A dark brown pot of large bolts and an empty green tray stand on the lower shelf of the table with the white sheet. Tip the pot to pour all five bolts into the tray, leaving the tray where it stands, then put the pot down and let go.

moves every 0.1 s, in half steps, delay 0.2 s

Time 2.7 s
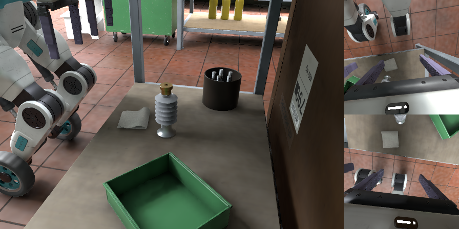C532 R420573452500600500480500402128e379517391 L434573511500600500520500598128e421518584

hold
R500504500 L500504500
R500512500e500512500 L500512500e500512500
R500522500e500524500 L500522500e500524500
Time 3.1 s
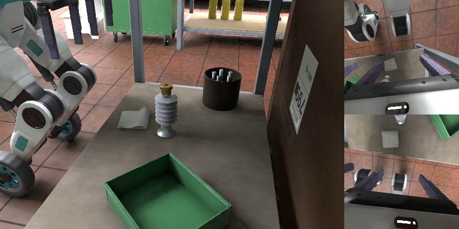C532 R420573452500600500480500402128e379517391 L434573511500600500520500598128e421518584

R500532500e500534500 L500532500e500534500
R500542500e500538500 L500542500e500538500
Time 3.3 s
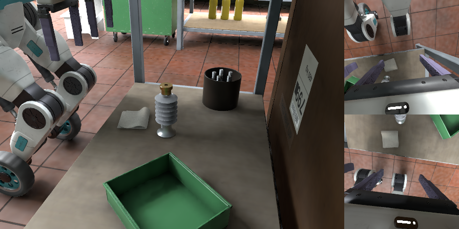C532 R420575452500600500480500402128e378518391 L434575511500600500520500598128e421518584

R500552500e497542501 L500552500e497542501
R500548500e498542499 L502548501e497542501
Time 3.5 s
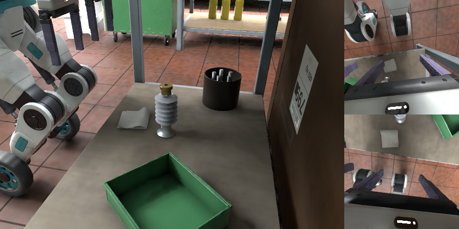C532 R420579452500600500480500402128e378521391 L434579511500600500520500598128e421522584

R500542500e500542500 L500544500e499542502
R500540500e500542500 L500540500e500542500
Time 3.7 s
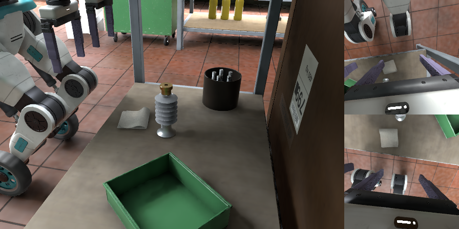C532 R420585452500600500480500402128e378526391 L434585511500600500520500598128e421527584

R500542500e500542500 L500540500e500542500
R500542500e500542500 L500542500e500542500
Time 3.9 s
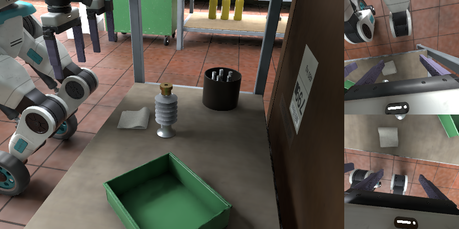C532 R420590452500600500480500402128e378530391 L434590511500600500520500598128e420531584

R500542500e500542500 L498542499e500542500
R500538500e500542500 L500538500e500542500
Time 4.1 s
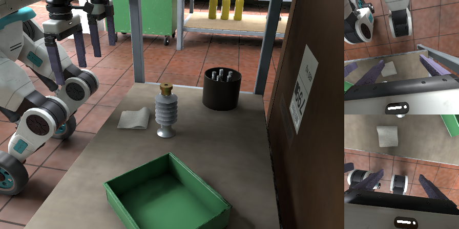C532 R420595452500600500480500402128e378535391 L434594511500600500520500598128e420536584

R500538500e500542500 L500538500e500542500
R500540500e500542500 L500540500e500542500
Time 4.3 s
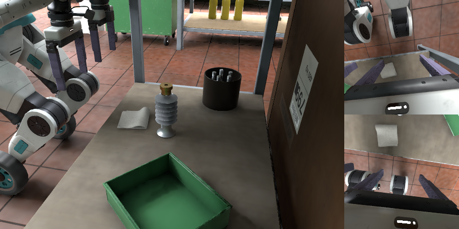C532 R420599452500600500480500402128e378540391 L434599511500600500520500598128e420541585

R500544500e500542500 L500544500e500542500
R500542500e500542500 L500542500e500542500
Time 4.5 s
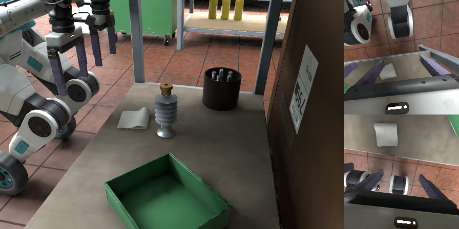C532 R420603452500600500480500402128e378544391 L434603511500600500520500598128e420545584

R500540500e500540500 L500540500e500540500
R500538500e500538500 L500538500e500538500
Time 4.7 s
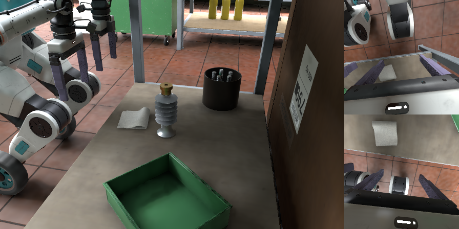C532 R420608452500600500480500402128e378549391 L434608511500600500520500598128e420550584

R500538500e500538500 L500538500e500538500
R500538500e500540500 L500538500e500540500
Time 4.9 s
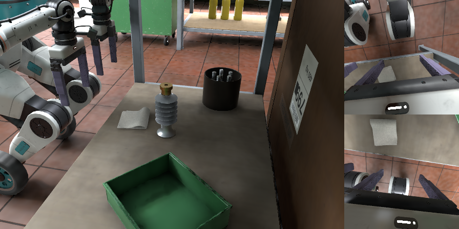C532 R420612452500600500480500402128e378553391 L434612511500600500520500598128e420554584

R500534500e503540499 L500534500e503540499
R500524500e504534499 L500524500e504534499
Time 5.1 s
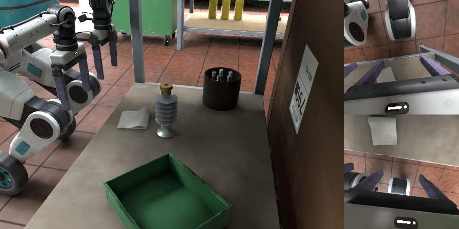C532 R420617452500600500480500402128e378558391 L434617511500600500520500598128e420558584

R501512498e503518499 L500512500e503518499
hold
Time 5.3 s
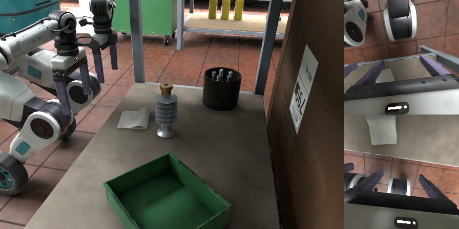C532 R420620452500600500480500402128e378562391 L434620511500600500520500598128e421563584

hold
hold
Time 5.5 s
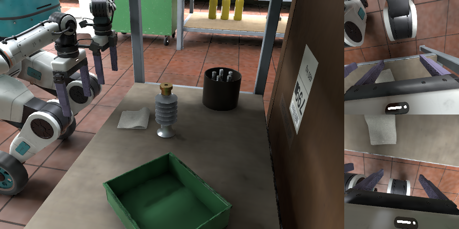C532 R420621452500600500480500402128e379564391 L434621511500600500520500598128e421565584

hold
R502500501 L501502496500500500491
R509492492499500497500 L501502477500498500500
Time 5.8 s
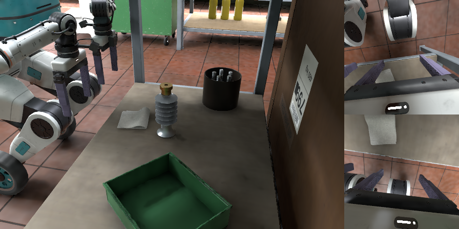C532 R420621452500600500480500402128e379564391 L434621511500600500520500598128e421565584

R519480481495500494500 L501502456497494501475
R531468468493500489500 L505502437495484503500
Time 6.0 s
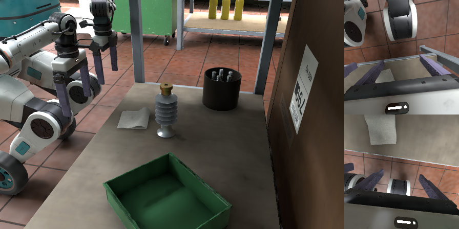C532 R420621452500600500480500402128e379564391 L434621511500600500520500598128e421565584

R542460459492502487500 L510502428492472504481
R548454454492502487500 L512498435491466503500
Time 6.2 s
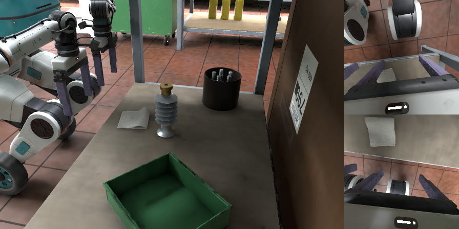C532 R422619450502600498480499402128e379563390 L434621506499600499518501598112e422567580

R548450452490502486500 L515496450489464503491
R551450451490500484500 L518496462489464503500
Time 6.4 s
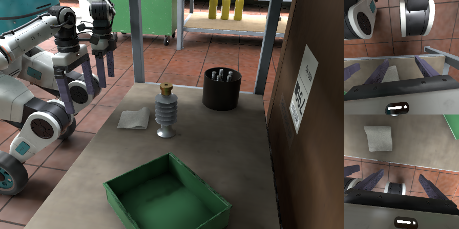C532 R427614446507600495479497402128e381561388 L435621498498600497508503600093e422569573

R551450451490500484500 L519496466488464505490
R549450450490502484500 L522494469490462505500
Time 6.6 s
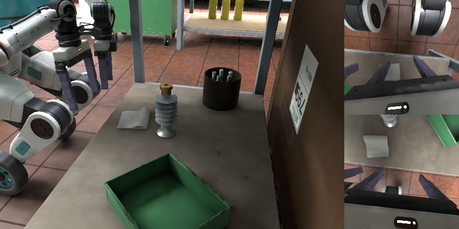C532 R432609441512599492478495403128e382559386 L437621493497600493494507600084e421571569

R548450452490502484500 L523494472491464503491
R545454455490502486500 L527492475489464503500
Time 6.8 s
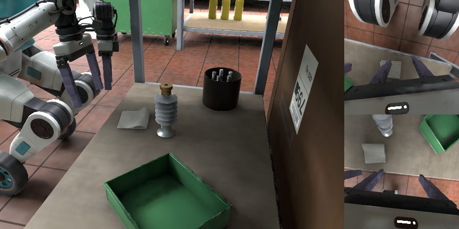C532 R439602434519597487478492403128e384555382 L439620488497599487477512597074e419572565

R539460462491500489500 L530490478489464503490
R530470472494500492500 L533490481491464503500e497504491
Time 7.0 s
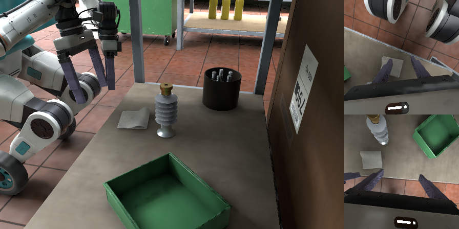C532 R443598430524596485477490403128e385553381 L441620486497599485467514593065e418573565

R519480481495500494500 L533490481491464503491e499502491
R509492490 L536488486488464505500
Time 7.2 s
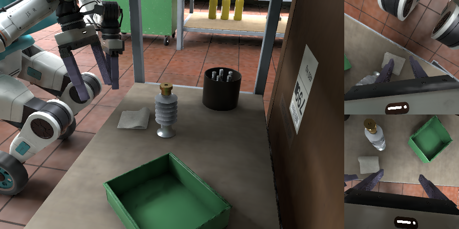C532 R447593426528594481476488404128e386551380 L445619484498598480454517587055e417574563

R503498497499502497500 L537488489488464505490
L541488490491464503500
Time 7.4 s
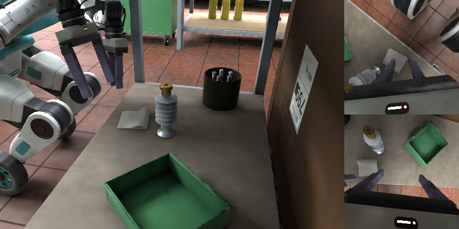C532 R450591423529593480476487404128e387550379 L449618481500597476442519579046e417574562

L542488492491464503500
L543486497491464503500
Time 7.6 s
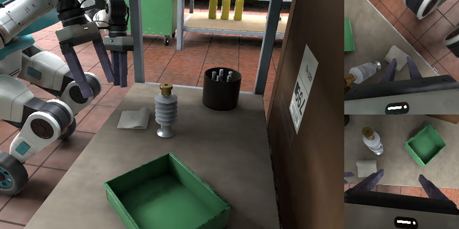C532 R450591423530593479475487404128e387550379 L453616480501596472431521569036e416574561

L545486497491464503500
L547486498491464503500
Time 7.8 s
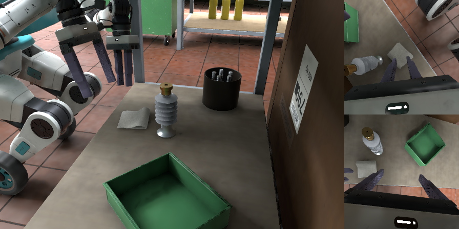C532 R450591423530593479475487404128e387550379 L457615479504595469422522559036e416575560

L547486502491464503497
L549484505489462503500
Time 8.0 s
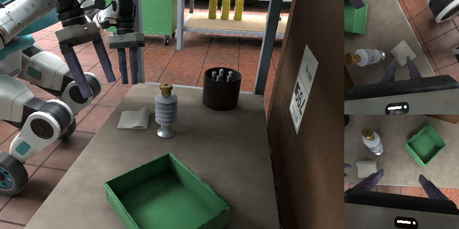C532 R450591423530593479475487404128e387550379 L462613479507594466414523546036e415575559

L551484503489462503500
L553486506491464503500
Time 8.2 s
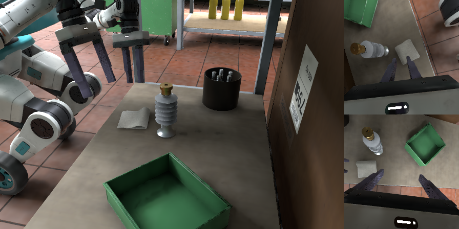C532 R450591423530593479475487404128e387550379 L467612479510593464408522533036e415575557

L554484508491464503500
L553484510491464503500e509496492
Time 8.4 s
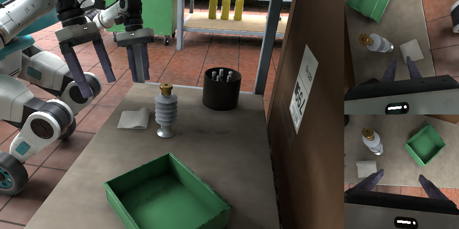C532 R450591423530593479475487404128e387550379 L473610480514591462404522519035e415575556

L555484511491464503500
L558484514491464503500
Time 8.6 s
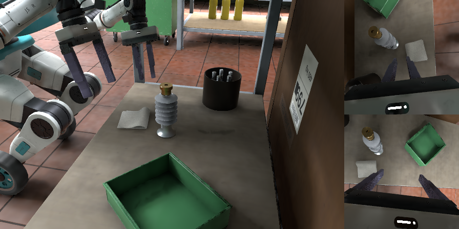C532 R450591423530593479475487404128e387550379 L479608480517590461402521505033e415575554

L558484514489464503500
L558484516489464503500
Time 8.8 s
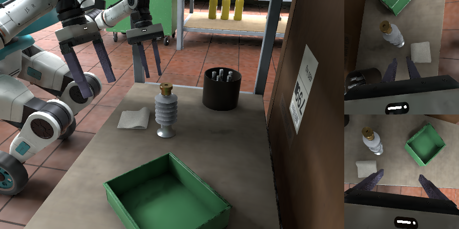C532 R450591423530593479475487404128e387550379 L485607482521589460402519491033e417574553

L557484518490464505500
L560484517491462503500
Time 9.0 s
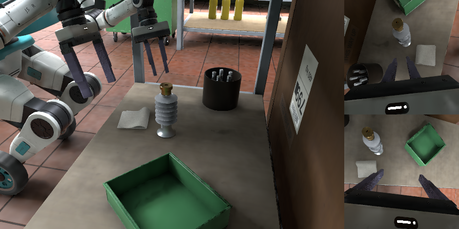C532 R450591423530593479475487404128e387550379 L491605483526588460404517476033e418574551

L557486518491462503500
L559486520491464503500
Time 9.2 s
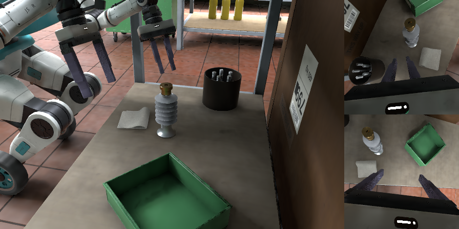C532 R450591423530593479475487404128e387550379 L497603485529587460408514463033e419573549

L561484521491464503500
L564484522491464503500e520484469
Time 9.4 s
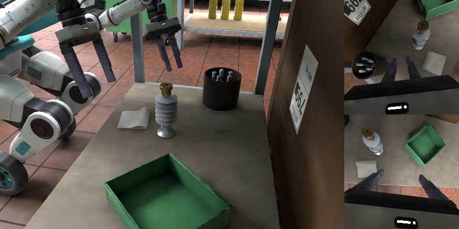C532 R450591423530593479475487404128e387550379 L504602487533586461414511450033e420572547

L570484524491464503500e519480452
L577484528493468502500e529472455
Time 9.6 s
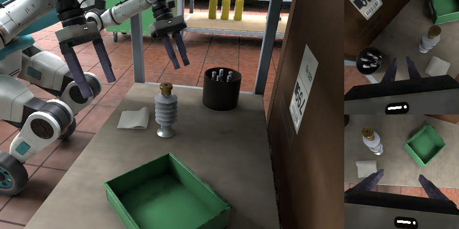C532 R450591423530593479475487404128e387550379 L511600489537585463422507438033e423571545

L579484529495476503500
L566488525496486501500
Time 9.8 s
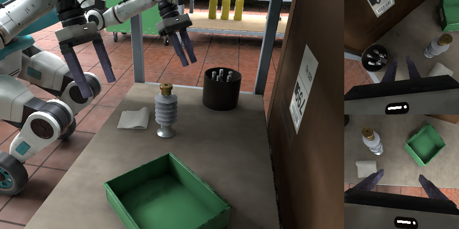C532 R450591423530593479475487404128e387550379 L518598492540584465431503428033e425568540

L547492519498492499500
L522496509
